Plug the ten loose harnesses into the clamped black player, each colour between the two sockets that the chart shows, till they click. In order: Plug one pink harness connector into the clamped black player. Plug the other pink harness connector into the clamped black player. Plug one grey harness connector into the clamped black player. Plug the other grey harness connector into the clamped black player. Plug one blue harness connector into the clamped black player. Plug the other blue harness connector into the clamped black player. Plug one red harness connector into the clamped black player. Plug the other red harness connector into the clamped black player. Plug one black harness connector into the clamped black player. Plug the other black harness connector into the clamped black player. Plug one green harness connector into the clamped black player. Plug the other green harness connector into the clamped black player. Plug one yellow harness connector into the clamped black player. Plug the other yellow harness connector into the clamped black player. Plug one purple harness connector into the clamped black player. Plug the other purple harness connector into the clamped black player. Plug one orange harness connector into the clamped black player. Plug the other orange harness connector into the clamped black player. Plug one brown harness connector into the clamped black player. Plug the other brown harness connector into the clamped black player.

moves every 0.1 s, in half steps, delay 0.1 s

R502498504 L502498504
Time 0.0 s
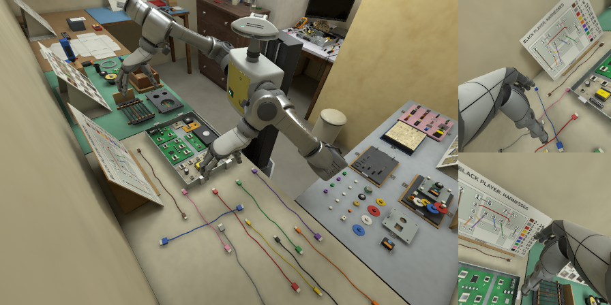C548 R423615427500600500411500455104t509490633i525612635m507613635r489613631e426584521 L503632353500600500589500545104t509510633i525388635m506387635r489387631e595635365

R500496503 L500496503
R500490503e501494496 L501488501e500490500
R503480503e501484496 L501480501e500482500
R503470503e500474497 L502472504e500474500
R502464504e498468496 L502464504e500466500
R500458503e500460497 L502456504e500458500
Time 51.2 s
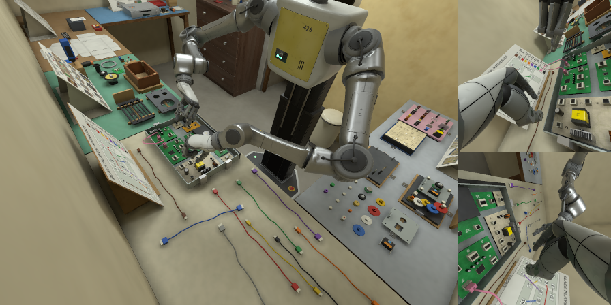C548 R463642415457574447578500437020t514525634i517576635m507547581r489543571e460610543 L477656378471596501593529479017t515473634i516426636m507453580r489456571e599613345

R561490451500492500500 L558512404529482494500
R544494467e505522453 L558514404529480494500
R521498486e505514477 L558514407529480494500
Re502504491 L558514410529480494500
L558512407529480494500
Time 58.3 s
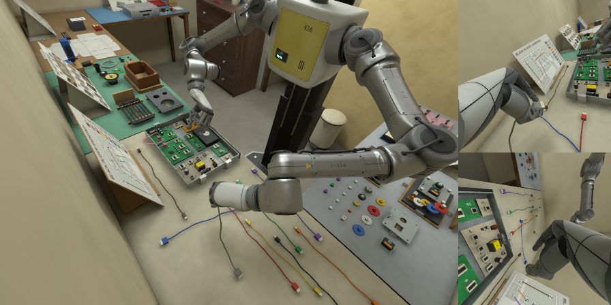C548 R476641404461574446581500441020t514525634i517576635m507547581r489543571e461616529 L502642331480594528597524490007t516467634i517436635m507451566r489453559e620583332

L493438523473528505500t503478493i504521492
L494444527473528505500t502480494i503519493
L497450533473528505500t502480494
L500456535475528507500t502480494
L505458539473528505500t502480494
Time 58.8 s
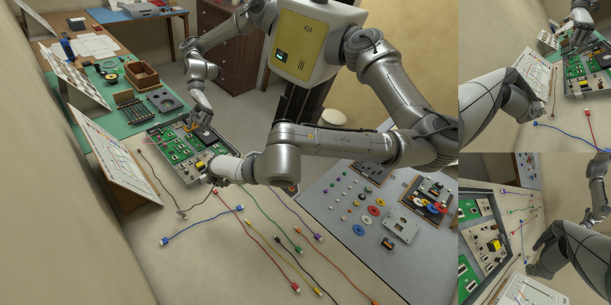C548 R476641404461574446581500441020t514525634i517576635m507547581r489543571e460616529 L500628337479597509589522460007t516467634i517436636m507451567r489454560e618574330

L506460544473526505500t502480493
L506462546472526507500t502480493
R501500501 L509462549472528507500t502480493
R505504488 L512462552473528505500t502481494
R509510473 L511462553473528505500t502479493i504522491
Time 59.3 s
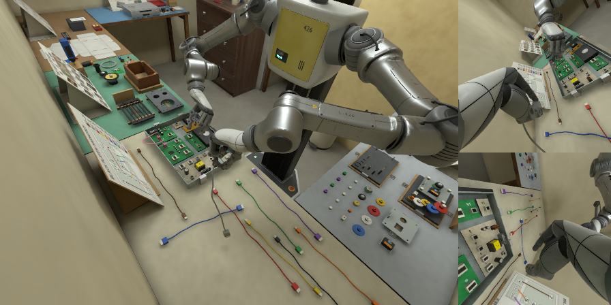C548 R476641404461574446581500441020t514525634i517576635m507547581r489543571e461616529 L501617347474596489574513434007t516466634i517436636m507451567r489454560e619569330

R514516456499498501500 L511466550476526505500t502481494i503520492
R519520441 L511472545479522505500t502481494
R521526430499500501500 L509476541483518504500t502481494
R523528424496500502500 L509482535487514502500t502481494e490484499
R524526427496500502500 L507488531t502481494
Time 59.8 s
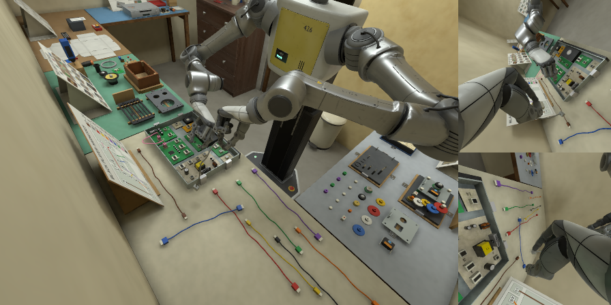C548 R480647389461574445581500442020t514525634i517576635m507547581r489543571e463621516 L503610358466591477559501419007t516466634i517436636m507451567r489454560e619564330

R521524435 L505492527t502481494
R516518450 L505498521500502500500t502481494
R513512465497500503500 L505500515t502481494
R508506483 Lt502481494
L500498508t502481494
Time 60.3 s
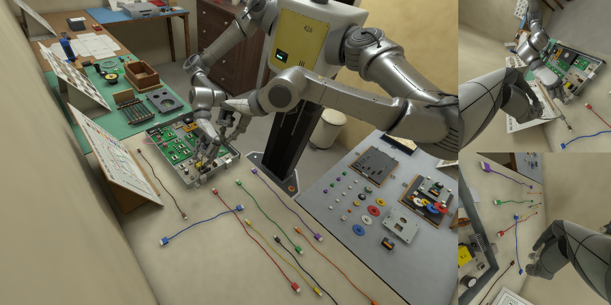C548 R484653374459572444582501442020t514525634i517576635m507547581r489543571e469626501 L505609363465591476557500418007t516466634i517436636m507451567r489454560e618562330

R500498503499500499500 Lt502481494
Lt502481494
Lt502481494
L501498501t502481494
Lt502481494
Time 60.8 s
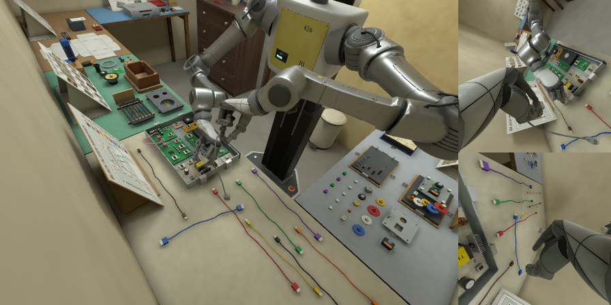C548 R484653374460572443582500442020t514525634i517576635m507547581r489543571e469627500 L504609363465591476557500418007t516466634i517436636m507451567r489454560e618563330

Lt502481494
Lt502481494
Lt502481494
Lt502481494
Lt502481494
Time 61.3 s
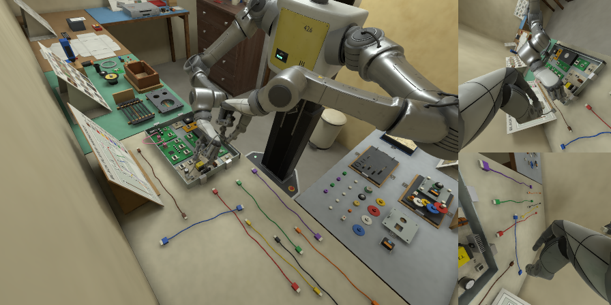C548 R484653374460572443582500442020t514525634i517576635m507547581r489543571e469627500 L504609363465591476557500418007t516466634i517436636m507451567r489454560e618563330

Lt502481494
Lt502481494
Lt502481494
Lt502481494
Lt502481494
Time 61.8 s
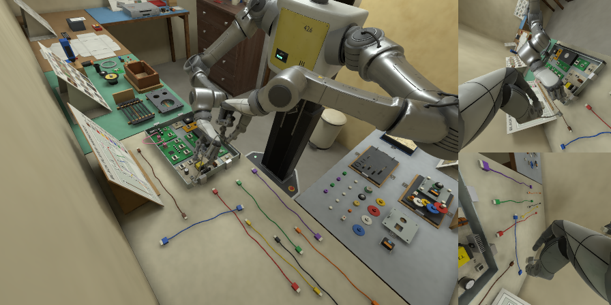C548 R484653374460572443582500442020t514525634i517576635m507547581r489543571e469627500 L505609363465591476557500418007t516466634i517436636m507451567r489454560e618563330

Lt502481494
Lt502481494
Lt502481494
Lt502481494
Lt502481494
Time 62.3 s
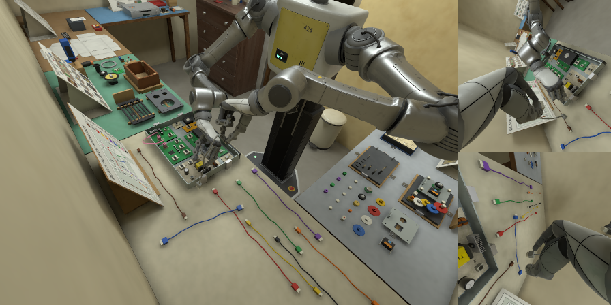C548 R484653374460572443582500442020t514525634i517576635m507547581r489543571e469627500 L504609363465591476557500418007t516466634i517436636m507451567r489454560e618563330

Lt502481494
Lt502481494
Lt502481494
Lt502481494
Lt502481494
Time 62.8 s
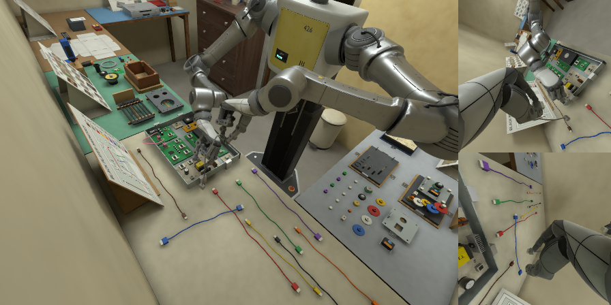C548 R484653374460572443582500442020t514525634i517576635m507547581r489543571e469627500 L504609363465591476557500418007t516466634i517436636m507451567r489454560e618563330

Lt502481494
Lt502481494
Lt502481494
Lt502481494
Lt502481494
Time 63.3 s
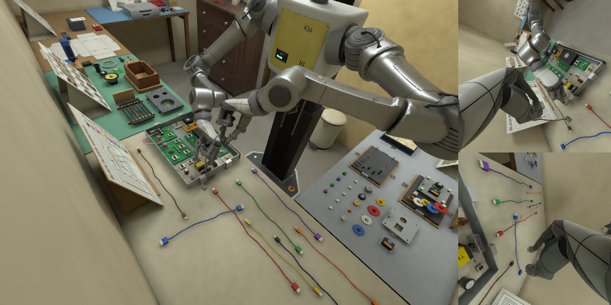C548 R484653374460572443582500442020t514525634i517576635m507547581r489543571e469627500 L505609363465591476557500418007t516466634i517436636m507451567r489454560e618563330

Lt502481494
Lt502481494
Lt502481494
Lt502481494
Lt502481494
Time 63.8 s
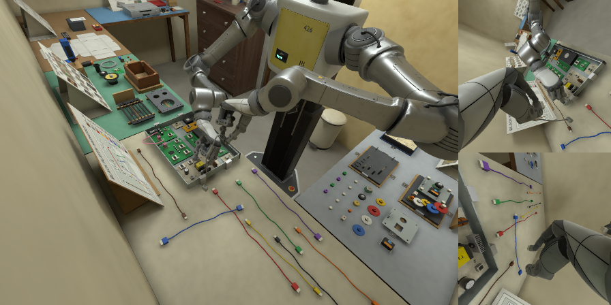C548 R484653374460572443582500442020t514525634i517576635m507547581r489543571e469627500 L504609363465591476557500418007t516466634i517436636m507451567r489454560e618563330

Lt502481494
Lt501481494
Lt501481494
Lt501481494
Lt501481494
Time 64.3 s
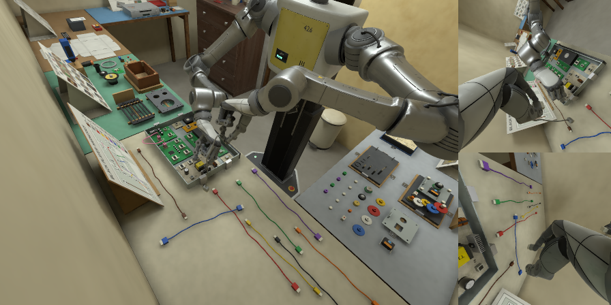C548 R484653374460572443582500442020t514525634i517576635m507547581r489543571e469627500 L504609363465591476557500418007t516466634i517436636m507451567r489454560e618563330

Lt501481494
Lt501481494
Lt501481494
Lt501481494
Lt501481494
Lt501481494
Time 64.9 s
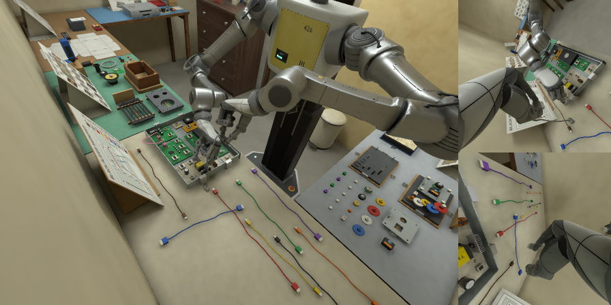C548 R484653374460572443582500442020t514525634i517576635m507547581r489543571e469627500 L504609363465591476557500418007t516466634i517436636m507451567r489454560e618563330

Lt501481494
Lt501481494
Lt501481494
Lt501481494
Lt501481494
Lt501481493i504520492
Lt501481493
Lt501480494
Lt501480494
Lt501480494
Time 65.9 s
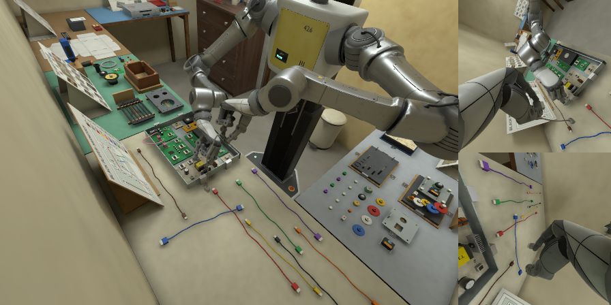C548 R484653374460572443582500442020t514525634i517576635m507547581r489543571e469627500 L504609363465591476557500418007t516467634i519437636m507451567r489454560e618563330

Lt502480494
Lt502480494
Lt502480494
Lt502480494
Lt502480494
R506500497 Lt502480494
R516506485499502501500 Lt502480494
R528512469497504503500 L500498503t502480494
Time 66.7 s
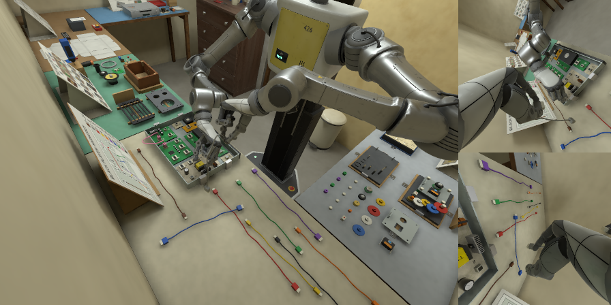C548 R485653373460572443581500442020t514525634i517576635m507547581r489543571e470627500 L504609363465591476557500418007t516467634i519437636m507451567r489454560e618563330

R540518456496504502500e547532454
R543522450496504502500
R537522450497504503500
R525520452497504503500
R510516460
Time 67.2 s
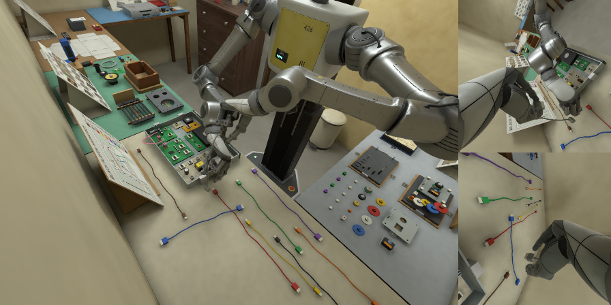C548 R494659360457570443579500439020t514525634i517576635m507547581r489543571e480633489 L505609363465591476557500418007t516467634i519437636m507451567r489454560e618562330

R497514468
R489510476497500500500
R489506482
R490502488
R491500492
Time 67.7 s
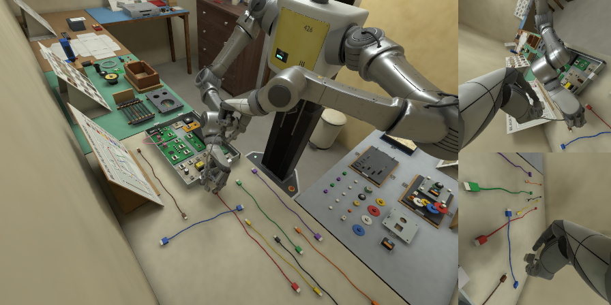C548 R493662352456569443579499438020t514525634i517576635m507547581r489543571e484633481 L504609363465591476557500418007t516467634i519437636m507451567r489454560e618562330

hold
hold
Rt500501500
Rt501505500i500496500
hold
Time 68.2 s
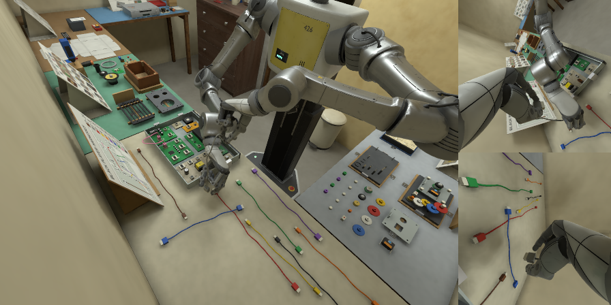C548 R492662351456569443579499438018t515526634i517576635m507547581r489543571e484632480 L504609363465591476557500418007t516467634i519437636m507451567r489454560e618562330

Rt501504500i500496500
Rt501504500i500496500 Lt505480494i501519493
Ri500496500
Rt501503500i500496500 Lt505480494
Rt501503500i500495500
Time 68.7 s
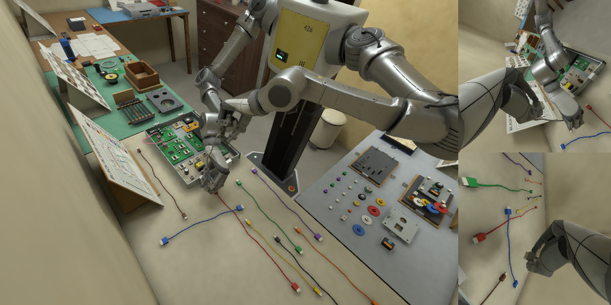C548 R492662351456569443579499438009t516532634i517570635m507547581r489543571e484632480 L504609363465591476557500418007t516466634i517436636m507451567r489454560e618562330

Rt501503500i500495500
Rt500499500i500499500
Rt501514496i502485495m500500498r500500499
Rt503530488i505471487m500500496r500500497
Rt505541480i508461478
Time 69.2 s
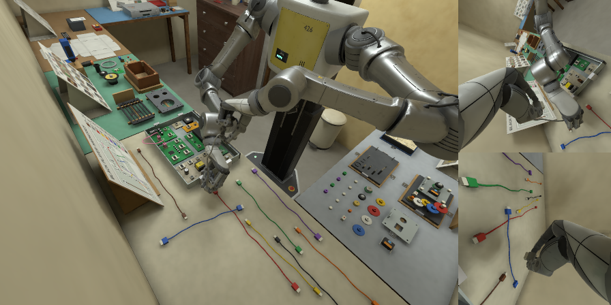C548 R492662351456569443579499438005t516534634i517565635m507547579r489543570e484632480 L504609363465591476557500418007t516466634i517436636m507451567r489454560e618562330

Rt505540481m500500496r500500497
Rt505539481i507462479m500500497r500500497
Rt505539481m500500497r500500497
Rt505539481m500500497r500501497
Rt505539481m500500497r500501497
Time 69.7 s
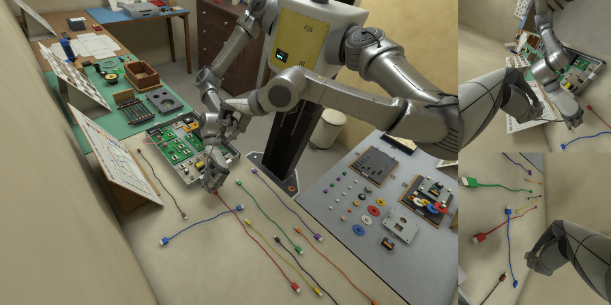C548 R492662351456569443579499438004t516536634i517565635m507547573r489544565e484632480 L504609363465591476557500418007t516466634i517436636m507451567r489454560e618562330

Rt505539481m500500497r500501497
Rt505539481m500500497r500501497
Rt505539481m500501497
Rt505539481r500501499
Rt505539481i508461479m500501498r500501499
Rt505539481
R498496509t505539481 L500500503
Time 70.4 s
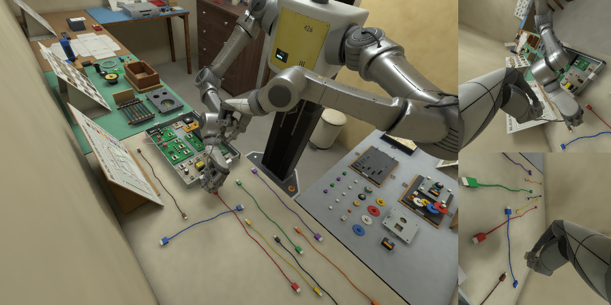C548 R492662351456569443579499438004t516536634i517565635m507548568r489546560e484632480 L504609363465591476557500418007t516466634i517436636m507451567r489454560e618562330

R487490523500502500500t505539481 L496502502499498501500
R472482539t505539481 L494506500496498504500
R459476557499504501500t505539481 L490510499496498507500
R451472569497506500500t505538481 L487512499495498509500
R445470577497508500500t505538481 L484516499493496510500
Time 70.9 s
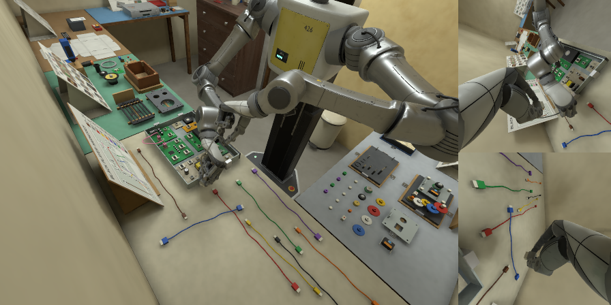C548 R487659359455569443578500437004t516537634i517566635m507548567r489546560e479632488 L503610362463589474558500418007t516466634i517436636m507451567r489454560e618564330

R440470581500508500500t505538481 L482526505493496510500
R440476581500508500500t505538481e472492575 L475538512492496512500t505477492i504523490
R443482578497508500500t505538481 L467550524494496513500t505473490i505527488
R447488573497510500500t505538481 L461562537492496515500t506469487i507531485
R448492572497510500500t505538481 L457574547491496516500t506465484i507534482
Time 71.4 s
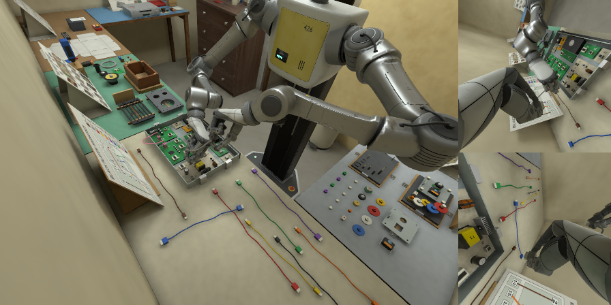C548 R471653379451568445573498432004t516537634i517566635m507548567r489546560e472631508 L496619364456584468560501420006t516466634i517436636m507451567r489454560e615576331

R449498570497510500500t505538481 L454580553491496516500t507462482i508537479
R451504569499510501500t505538481 L454584553491496516500t507461481i509539478
R456514563499510501500t505538481 L456584552491496513500t507461481
R461528554499508501500t505538481 L461584546492496512500t507461481
R469546542499506499500t505538481 L469580537493496510500t507461481i509539477
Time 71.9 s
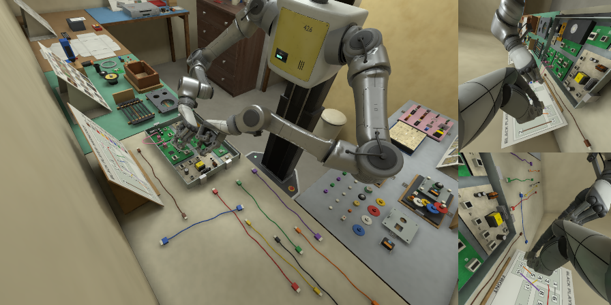C548 R457654398445566449566497425004t516537634i517566635m507548567r489546560e471630529 L483642377447575460563503422006t516465634i517436636m507451567r489454560e603611343

R477560534500504500500t505538481 L479576526496498507500t507461481
R485570522t505538481 L487564518t507461481
R494568513t505538481 L493550510t507461481
R498556509t505538481 L497536506t506462482i508538479
R500542506t505538481 L500524503t505470488i506531485m500500499r500499499
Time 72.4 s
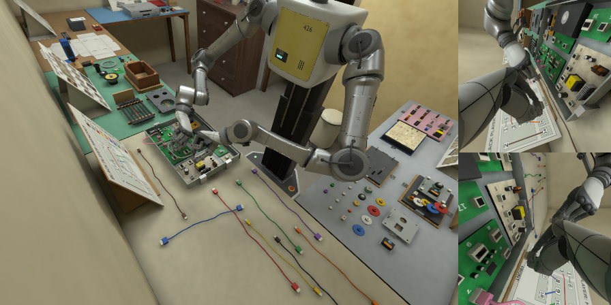C548 R452670405444566450564497424004t516537634i517566635m507548567r489546560e474633534 L478658382445572458564504423006t516465634i517436635m507451567r489454560e601622351

R501528501t505538481 L501512501t504478492i504524490
R503516500t505538481 L501504501t504482494i503519492
R503506500t505538481 Lt504482494i499520491
Rt505538481 Lt504482494i495521490m500500501r500500501
Rt505538481 L501498501t505481494i501520492
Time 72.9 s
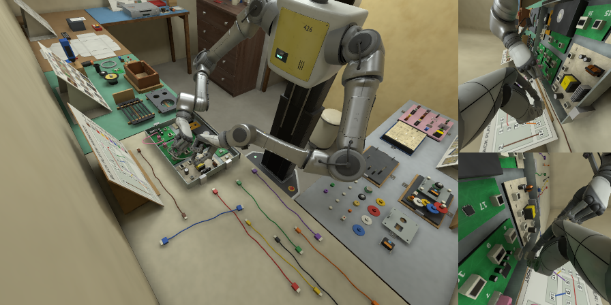C548 R452677405444566450564497424004t516537634i517566635m507548567r489546560e477635534 L477662382445572458564504423007t516466634i519436636m507451566r489453559e601625353

Rt505538481 Lt505480493i503518493r500501501
Rt505538481 Lt505480493
Rt505538481 Lt505480494
Rt505538481 Lt505480494
Rt505538481 Lt505480494
Rt505538481 L503498500t505480494
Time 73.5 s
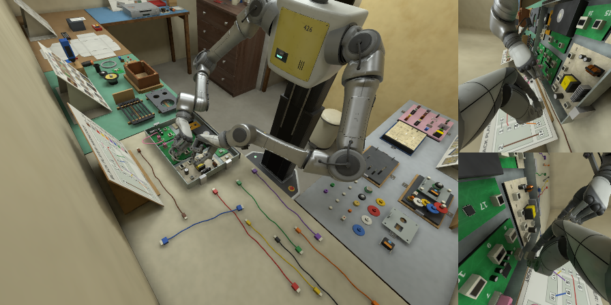C548 R452677405444566450564497424004t516537634i517566635m507548567r489546560e477635534 L477662382445572458564504423007t516467634i517436635m507451567r489453560e601625353

R503498500t505538481 Lt505480494
Rt505538481i508460478 L503500500t505480494
Rt505538481 Lt505480494
Rt505538481 Lt505480494
Rt505538481 Lt505480494
Rt505538481 Lt505480494
Rt505538481 Lt505480494
R501500501499502499500t505538481 Lt505480494
R503506503t505538481 Lt505480494
